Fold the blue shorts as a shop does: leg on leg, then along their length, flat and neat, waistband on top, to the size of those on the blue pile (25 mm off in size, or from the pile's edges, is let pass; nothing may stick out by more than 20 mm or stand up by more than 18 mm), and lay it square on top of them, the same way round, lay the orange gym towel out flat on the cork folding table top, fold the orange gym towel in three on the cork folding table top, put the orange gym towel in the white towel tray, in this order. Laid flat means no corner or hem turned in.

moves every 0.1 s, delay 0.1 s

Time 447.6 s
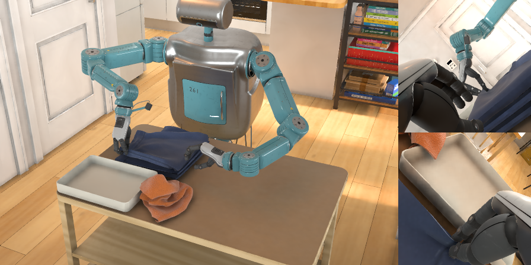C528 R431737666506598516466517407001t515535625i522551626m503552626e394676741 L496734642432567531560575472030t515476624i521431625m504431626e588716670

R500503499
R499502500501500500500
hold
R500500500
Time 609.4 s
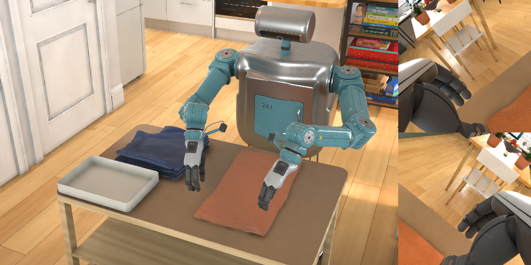C528 R501722590516599494466500406040t515519624i521574626m504574625e496702683 L552722566485598509550500586041t515481624i521425625m504426625e631692621

R501509497501501502500 L496508499499499498500
R501511496502501503500 L495511499499499497500
R502514495502502504500 L494515499499498496500
R502516494502503505500 L494517498498497495500
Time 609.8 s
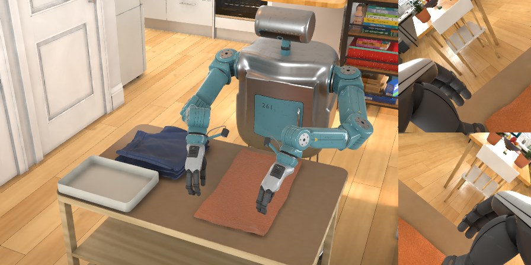C528 R502726589513599496464501407040t515519624i521574626m504574625e498703682 L551726566489599507549499587041t515481624i521425625m504426625e629693622

R503518495502503505500 L494518499498497495500
R502518496502502505500 L495518499498498495500
R502519496502502505500 L496518499498498495500
R502518497503503504500 L496519500498497495500
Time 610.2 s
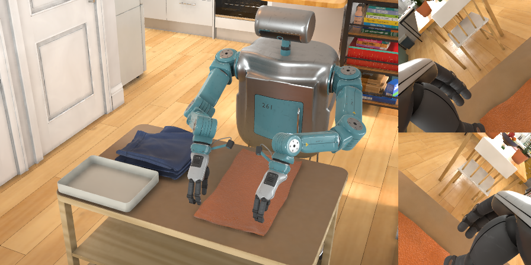C528 R502734586505600499460501408040t515519624i521574626m504574625e503703680 L549734565497600504545498589041t515481624i521425625m504426625e623695623

R502518498502502503500 L497519501498498496500
R501518498501501503500 L498519500498499498500
R500520500 L499519500499499499500
R501519500 L499519500
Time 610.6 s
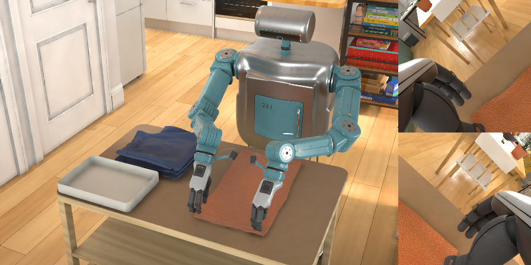C528 R503742586501600501458502409040t515519624i521574626m504574625e505705679 L548743565501600502543498590041t515481624i521425625m504426625e620698625

R501517500 L500516500
R501513499 L500513500
R501510500 L500510500
R500508500 L500507500
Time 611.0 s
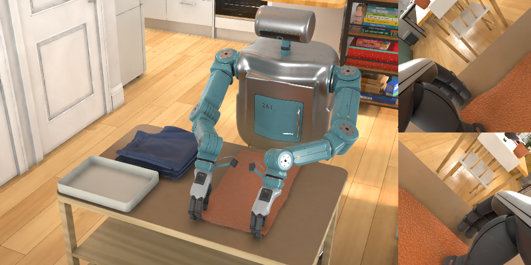C528 R503748586501600501458502409040t515519624i521574626m504574625e506707680 L548748565501600502542498591041t515481624i521425625m504426625e620700626

L500504500
hold
hold
Rt500505500i500494500m500495500 Lt500495500i500505500m500505500
hold
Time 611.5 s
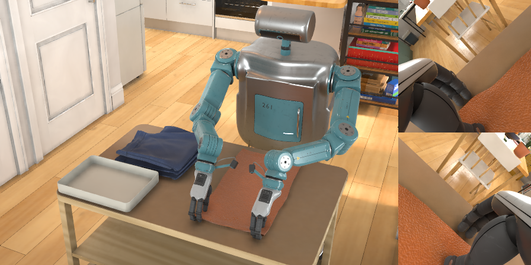C528 R503748586501600501458502409040t515519624i521574626m504574625e507707680 L548748565501600502542498591040t515481624i521426625m504426625e619701626

Ri500494500m500495500 Li500505500m500505500
R499504500t500505500i500494500m500495500 Lt500495500i500505500m500505500
Ri500494500m500495500 Li500505500m500505500
Rt501505500i500494500m500495500 Lt501495500i500505500m500505500
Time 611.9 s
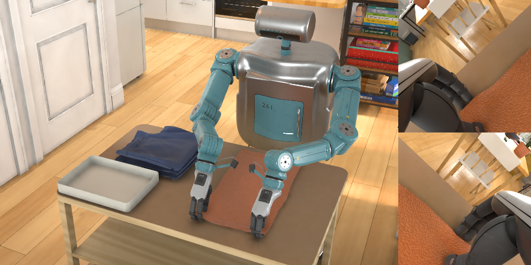C528 R503748586501600501458502409031t514521625i521567626m504568625e507707680 L548748565501600502542498591032t514479624i521432625m504432625e619701626

Rt501506500i500494500m500495500 Lt501495500i500505500m500505500
Rt501507500i500494500m500495500 Lt501494500i500505500m500505500
Rt500507500i500493500m500495500 Lt501494500i500505500m500506500
Rt500502500i500493500m500495500 Lt500493500i500505500m500506500
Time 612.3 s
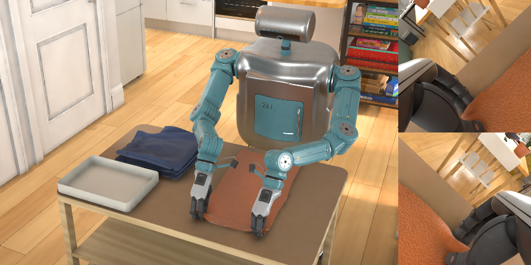C528 R503748586501600501458502409020t515525625i521558626m504561625e507707680 L548748565501600502542498591022t515476625i521439625m504439626e619701626

Rt500501499i500493499m500495500 Lt500493500i500505500m500506500
Ri500493499m500494500 Lt500497500i500506500m500506500
Ri500494499m500494500 Li500506500m500506500
Ri500495499m500494500 Lt501499499i500506499m500506499
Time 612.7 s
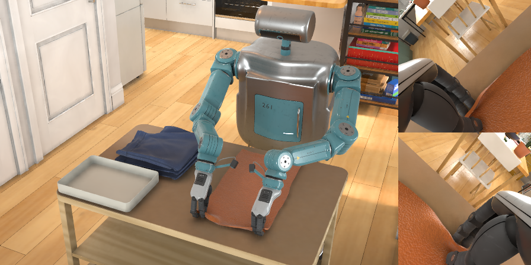C528 R503748586501600501458502409013t515525625i521551626m504555626e507707680 L548748565501600502543498590013t514473625i521444626m504446626e619701626

Rm500494500 Li500506499m500506499
Rt501505499i500499499m500499499 Li500505499
Rt501511498i499496498m500497498 Lt500496500i500502500m501500500
Rt501516497i499493497m501496498 Lt501490498i500503498m500501499
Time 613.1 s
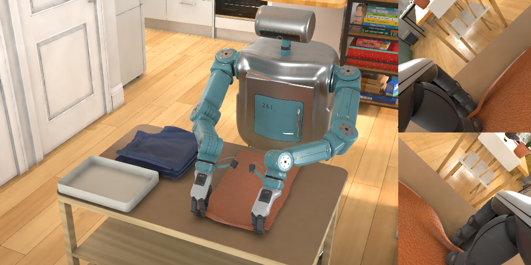C528 R503748586501600501458502409008t515525624i521546624m504549626e507707680 L548748565501600502542498591008t515474625i521450625m504452625e619701626

Rt501517496i499493497m501496498 Lt501485497i499506498m500503499
Lt502482496i499507497m500505498
Rm500497498
Rm500497499 Lt502484496i500508497m501505498
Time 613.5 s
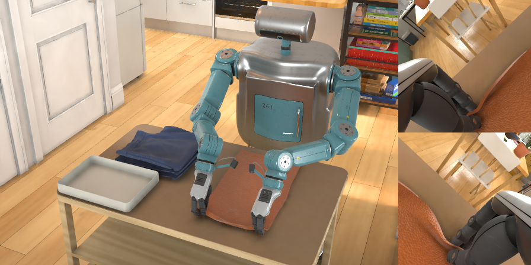C528 R503748586501600501458501409003t515528624i521545624m505547624e507707680 L548748565501600502543498590003t515470624i520452625m504452625e619701626

hold
Rt501515497 Lt502483495
Rt501516496
Rm500496498
hold
R499502500 L500502500
R500499501 L500500501499500500500
R500495502499501501500 L501495501498500501500
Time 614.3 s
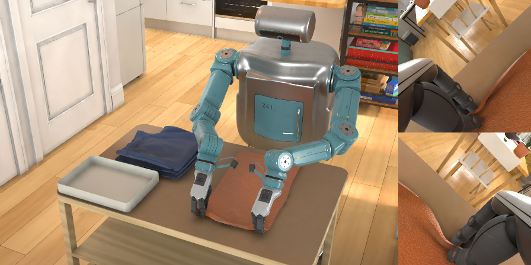C528 R503748586501600501458502409002t515529624i521545624m504547625e506707680 L548748565501600501542498591002t515469625i522453624m505453626e620701626

R501490503497501501500 L502490503498500501500i498508497m500506497
R502485504496500502500e489503506 L503485504497500501500e512495496
R502482506496500502500 L502481506496500502500e515494495
R503481508495500501500 L504480507495500504500
